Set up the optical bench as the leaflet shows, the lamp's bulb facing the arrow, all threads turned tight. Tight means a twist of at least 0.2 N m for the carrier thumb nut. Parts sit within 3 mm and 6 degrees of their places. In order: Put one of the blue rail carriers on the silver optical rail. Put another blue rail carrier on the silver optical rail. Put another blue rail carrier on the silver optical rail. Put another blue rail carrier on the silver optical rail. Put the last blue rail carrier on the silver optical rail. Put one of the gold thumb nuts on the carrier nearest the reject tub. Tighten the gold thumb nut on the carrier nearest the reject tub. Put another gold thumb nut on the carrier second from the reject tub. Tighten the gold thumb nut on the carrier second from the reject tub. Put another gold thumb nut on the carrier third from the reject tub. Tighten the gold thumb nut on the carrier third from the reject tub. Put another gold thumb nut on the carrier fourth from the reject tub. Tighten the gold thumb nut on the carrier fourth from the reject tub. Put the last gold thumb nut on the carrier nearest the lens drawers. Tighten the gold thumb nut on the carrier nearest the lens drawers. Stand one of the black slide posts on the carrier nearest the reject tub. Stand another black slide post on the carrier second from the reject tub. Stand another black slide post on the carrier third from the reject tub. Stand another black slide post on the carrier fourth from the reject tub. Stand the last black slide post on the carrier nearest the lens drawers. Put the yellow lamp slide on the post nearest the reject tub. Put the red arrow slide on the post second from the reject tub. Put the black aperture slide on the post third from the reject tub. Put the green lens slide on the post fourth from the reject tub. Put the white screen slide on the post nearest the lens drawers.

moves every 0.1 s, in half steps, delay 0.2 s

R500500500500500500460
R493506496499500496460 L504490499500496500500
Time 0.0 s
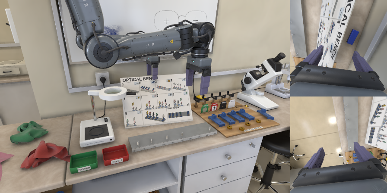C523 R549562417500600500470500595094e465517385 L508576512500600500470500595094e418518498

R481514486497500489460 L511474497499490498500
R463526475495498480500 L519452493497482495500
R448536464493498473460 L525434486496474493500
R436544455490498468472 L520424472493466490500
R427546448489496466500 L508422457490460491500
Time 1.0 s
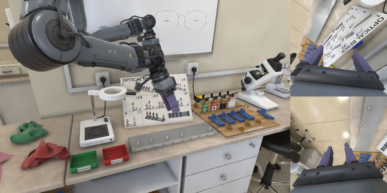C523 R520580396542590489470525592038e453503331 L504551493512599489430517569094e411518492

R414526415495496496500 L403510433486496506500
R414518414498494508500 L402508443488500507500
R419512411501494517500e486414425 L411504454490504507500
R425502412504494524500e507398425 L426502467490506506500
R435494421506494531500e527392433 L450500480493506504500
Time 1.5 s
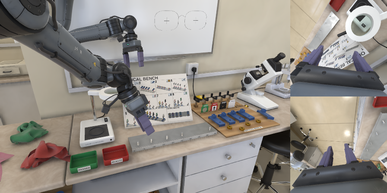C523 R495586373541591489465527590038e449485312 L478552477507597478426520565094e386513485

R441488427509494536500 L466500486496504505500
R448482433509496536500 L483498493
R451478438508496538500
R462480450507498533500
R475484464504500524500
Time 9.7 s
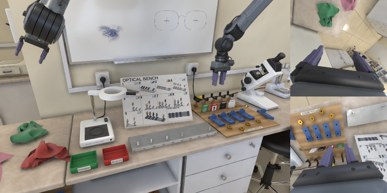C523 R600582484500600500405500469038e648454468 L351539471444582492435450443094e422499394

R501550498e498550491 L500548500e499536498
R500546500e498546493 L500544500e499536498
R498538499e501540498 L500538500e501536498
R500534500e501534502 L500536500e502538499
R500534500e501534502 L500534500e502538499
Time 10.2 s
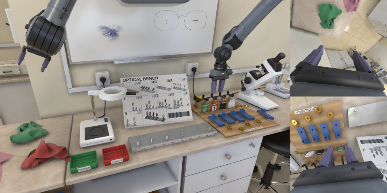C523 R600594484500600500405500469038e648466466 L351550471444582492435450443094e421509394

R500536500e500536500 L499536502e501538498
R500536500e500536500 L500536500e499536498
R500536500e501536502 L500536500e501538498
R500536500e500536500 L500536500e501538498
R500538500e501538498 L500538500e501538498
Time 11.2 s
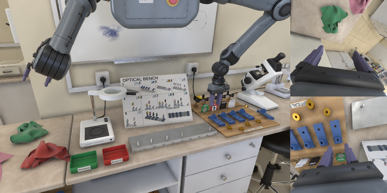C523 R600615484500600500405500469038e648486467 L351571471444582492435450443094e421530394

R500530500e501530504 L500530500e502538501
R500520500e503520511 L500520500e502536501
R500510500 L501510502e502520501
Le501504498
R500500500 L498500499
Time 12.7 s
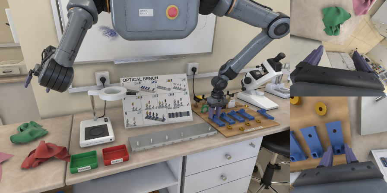C523 R601633483500600500405500470038e645503460 L351578471444582492435450443094e422539395

hold
R501500498
hold
hold
hold
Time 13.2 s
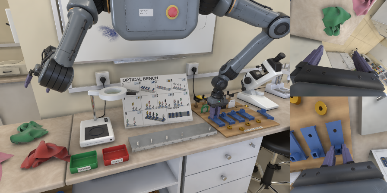C523 R601632483500600500405500470018e646503460 L351578471444582492435450443094e422539395

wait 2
R487484494498500499500
R469466485496500499500
R437462472494500498500
R410464458492500498500
R392470449492500498500
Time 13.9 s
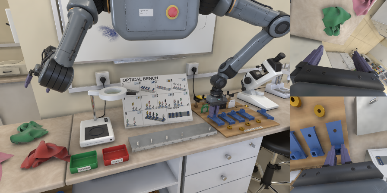C523 R597628481500600499405500470018e646502460 L351578471444582492435450443094e422539395

R388476448493500496500
R386484449492500498500
R385490451494500498500
R387496450496500499500
R386500447496500499500e436574482
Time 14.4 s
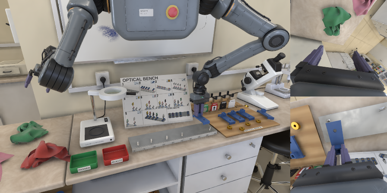C523 R566621468503600492405500470018e634523448 L351578471444582492435450443094e422539395

R386500449e442572521
R384500453501502502500
R387500452
R388500448503500503500
R385498445505500504500
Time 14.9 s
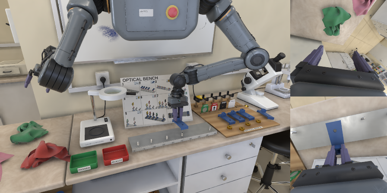C523 R534621455503600491404500471018e616543456 L351578471444582492435450443094e422539395

R385498451506500502500
R387498450506500502500
R394498449507498504500
R419500465507498504500
R446500478
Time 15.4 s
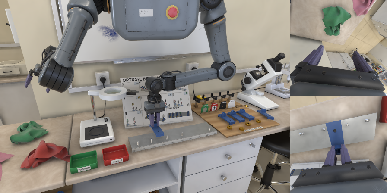C523 R503621441501600498404500471018e586557467 L351578471444582492435450443094e422539395

R474498489
R493498494500500500500
hold
hold
R479504494
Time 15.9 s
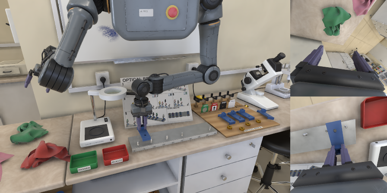C523 R492621437500600500405500470018e577559467 L351578471444582492435450443094e422539395

R460510487
R456512486
R468514489
R485516496
R496516499
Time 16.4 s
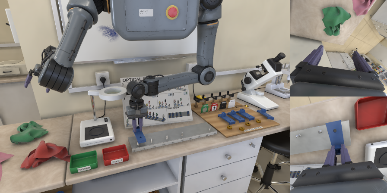C523 R486623435500600500405500470018e570559465 L351578471444582492435450443094e422539395

R499518502499502502500
R499520502
R502522501500502500500
R502522501
R501514502
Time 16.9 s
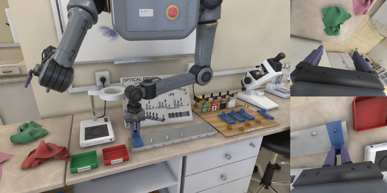C523 R484629434500600500404500471018e568560466 L351578471444582492435450443094e422539395

hold
hold
hold
R502502501500500500516
hold
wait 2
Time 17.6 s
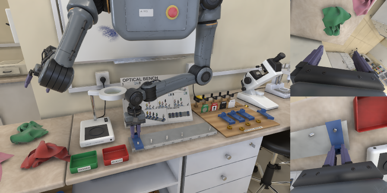C523 R484631435499600500404500472018e568560466 L351578471444582492435450443094e422539395

hold
hold
R500488500
R500466500
R519458507
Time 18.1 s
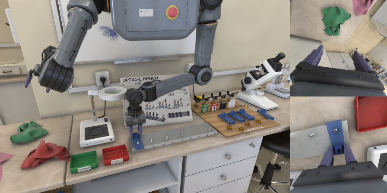C523 R484630435500600500404500472034e568560466 L351578471444582492435450443094e422539395

R550464520
R586474535
R608484545
R617494550
R621500551
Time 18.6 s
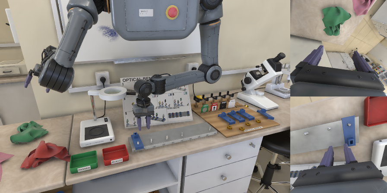C523 R501621441499600500404499472034e586557470 L351578471444582492435450443094e422539395

R621500551501500498504
R621500551
R619502550e594426551
R619502550500498500500e585414561
R618500552e580404554
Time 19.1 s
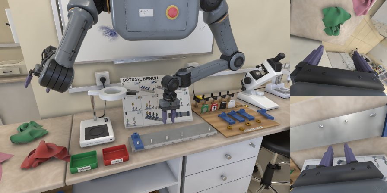C523 R534621454500600500404500472038e616540482 L351578471444582492435450443094e422539395

R621500549e578398532
R622502547e576396509
R619500548e569398490
R619500550e560400479
R619500550
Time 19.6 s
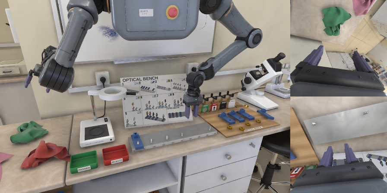C523 R568621468500600500404500471038e638512489 L351578471444582492435450443094e422539395

R619500550
R619500550
R619502550
R616500547
R600500543
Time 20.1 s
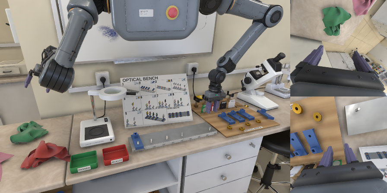C523 R601621481500600500404500471038e648489480 L351578471444582492435450443094e422539395

R574500531
R543500518
R517500507
hold
hold
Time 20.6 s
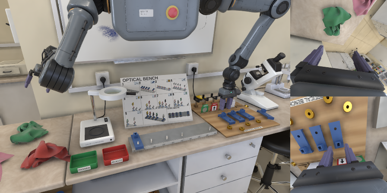C523 R619621488500600500404500471038e649482477 L351578471444582492435450443094e422539395

hold
R498526499500498500500
R498550499
R498552499
R500542500
R500522500
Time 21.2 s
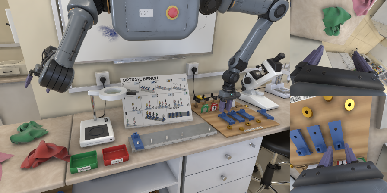C523 R618628488500600500405500470038e648489481 L351578471444582492435450443094e422539395

R500506500
hold
R500500500500500500462
hold
hold
hold
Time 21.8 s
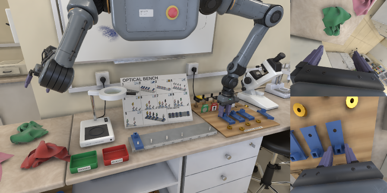C523 R618632489500600500405500470038e647492482 L351578471444582492435450443094e422539395

hold
hold
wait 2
R487484494
R469466485
R437462472
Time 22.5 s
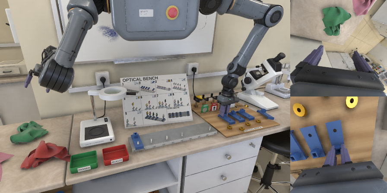C523 R618632488500600500405500470018e647491481 L351578471444582492435450443094e422539395

R408464459
R389470452
R387476450e485540523
R387484450e477558529
R386490453e469572529
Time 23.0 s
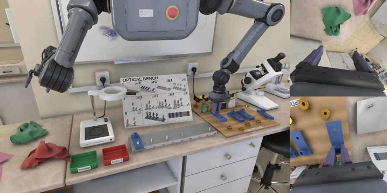C523 R595623479500600500405500470018e646494483 L351578471444582492435450443094e422539395

R384496447 L500500500
R384498449
R386500449
R386500449e429602509
R386500449e421602492
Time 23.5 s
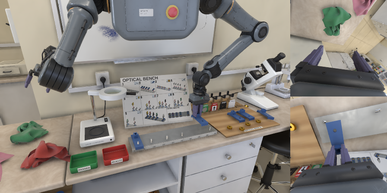C523 R563621465500600500405500470018e634519489 L351578471444582492435450443094e422539394

R383498450
R384498447
R386500447500502500500
R387500452
R394498456
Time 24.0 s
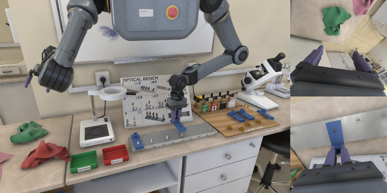C523 R531621451500600500405500470018e610545481 L351578471444582492435450443094e422539395

R417498462
R445498474
R474500490
hold
hold
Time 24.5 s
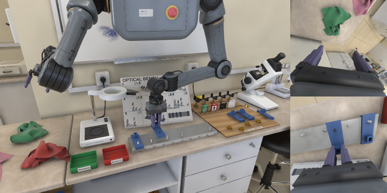C523 R508621442500600501404500471018e592555474 L351578471444582492435450443094e422539395

hold
R479504492
R460508487
R459512484
R470516489
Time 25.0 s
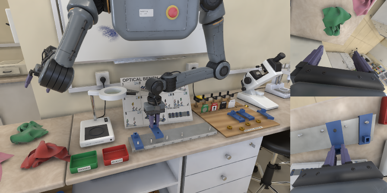C523 R505622441500600501404500471018e588556472 L351578471444582492435450443094e422539395

R485516496
R496516499
R500518500
R500520500
R500522500
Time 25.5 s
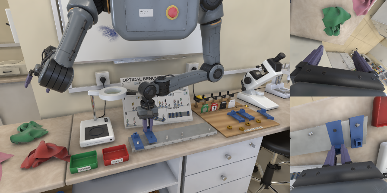C523 R500626439500600501404500471018e583557471 L351578471444582492435450443094e422539395

R500522500
R500512500
R500504500
hold
hold
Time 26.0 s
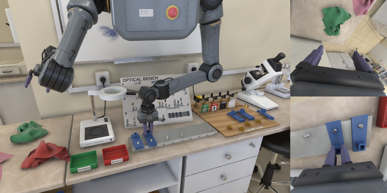C523 R500631439500600501404500471018e582558471 L351578471444582492435450443094e422539395

R500502500498500499516
hold
R500504500500500500500
hold
hold
hold
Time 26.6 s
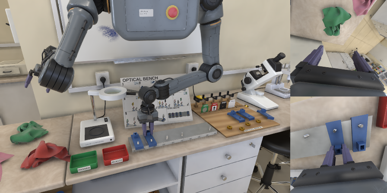C523 R500631439500600500404500471034e582558471 L351578471444582492435450443094e422539395

R502486501
R502466501
R521458508
R552464521
R588476535
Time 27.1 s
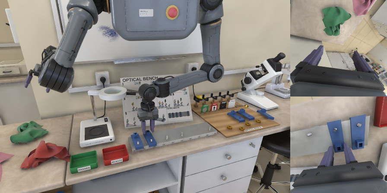C523 R501625440500600500404500471034e586557471 L351578471444582492435450443094e422539395

R610486545
R619492550
R621498551
R619500550500500500504e593420553
R619500550e584410557
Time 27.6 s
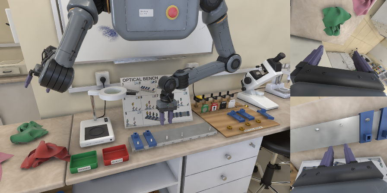C523 R531621452500600500404500471034e613543481 L351578471444582492435450443094e422539395

R620502553e581402546
R621502549e579396522
R621500549e573394498
R621500549e567394484
R621500551
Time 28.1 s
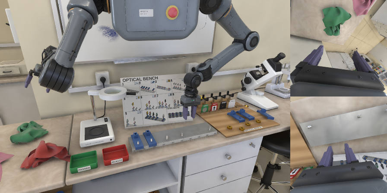C523 R564621465500600500404500471038e635516489 L351578471444582492435450443094e422539395

R621500551
R619500550
R619502550
R618502552
R621500551
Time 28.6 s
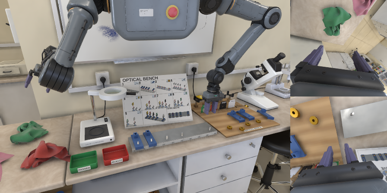C523 R598621479500600500404500471038e647491481 L351578471444582492435450443094e422539395

R621500551
R617500550
R600500543
R574498531
R545500519
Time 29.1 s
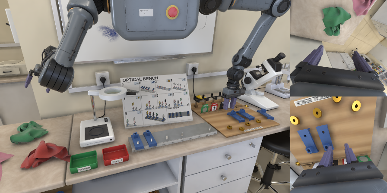C523 R630621492500600500404500471038e649480476 L351578471444582492435450443094e422539395

hold
R502500501
hold
hold
R500526500500498500500
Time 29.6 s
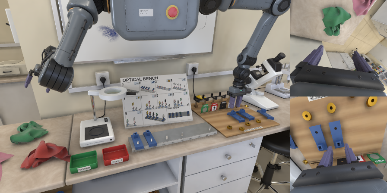C523 R635621494500600500404500471038e649479476 L351578471444582492435450443094e422539395

R500552500
R498554499
R498540499
R500522500
hold
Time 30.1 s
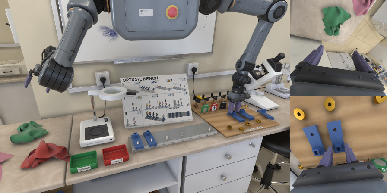C523 R635632494500600500405500470038e648488480 L351578471444582492435450443094e422539395

hold
R500498500500500500462
hold
hold
hold
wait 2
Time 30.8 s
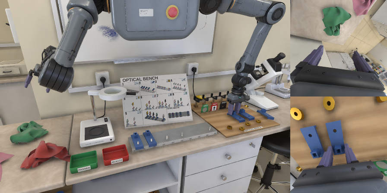C523 R635632494500600500405500470033e648489481 L351578471444582492435450443094e422539395

hold
hold
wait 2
R487484494
R470468487
R439462472
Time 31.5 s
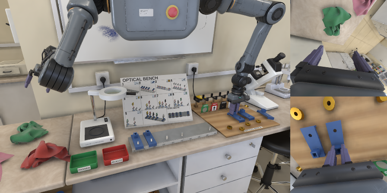C523 R634631493500600500405500470018e648488480 L351578471444582492435450443094e422539395

R409464460
R395470452
R391476451
R389484450
R387490450e487546523
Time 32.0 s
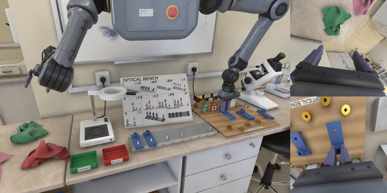C523 R610622483500600500405500470018e649485478 L351578471444582492435450443094e422539395

R387494450
R387498452
R388500448
R387500450e455592529
R387500450e444598528
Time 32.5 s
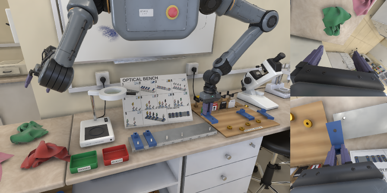C523 R579621470500600500405500470018e643503485 L351578471444582492435450443094e422539395

R387500450500502500500e436600519
R388498448e428600505
R387500450e424598489
R389500452e422592474
R397498454
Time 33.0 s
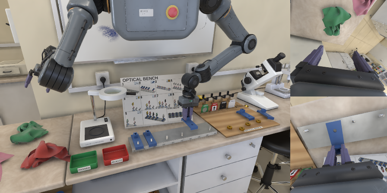C523 R547621456500600500404500471018e624531489 L351578471444582492435450443094e422539395

R421498463
R447500475
R474500490
hold
hold
